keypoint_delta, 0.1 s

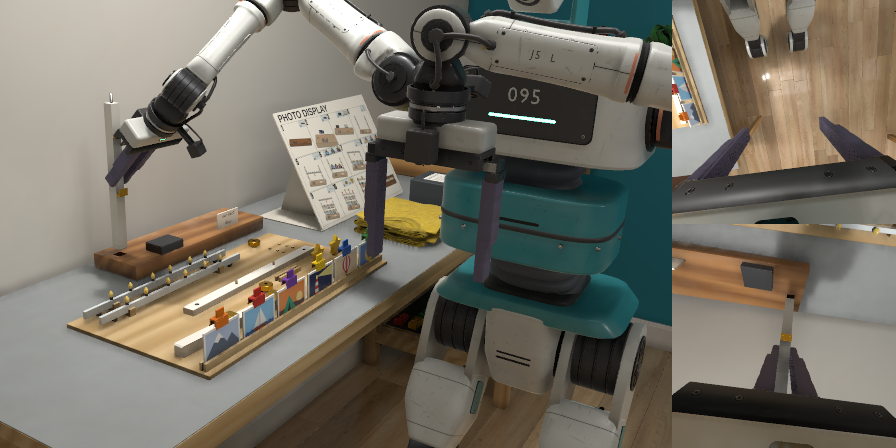R -409 379 1391, -59 72 38, -54 0 -84, 19. L 118 311 826, 0 100 0, 85 0 -53, 128. Base. Camera 574, 1 31 95, 100 -3 0

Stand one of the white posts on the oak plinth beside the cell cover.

R500509499489500483510500515 B500500500
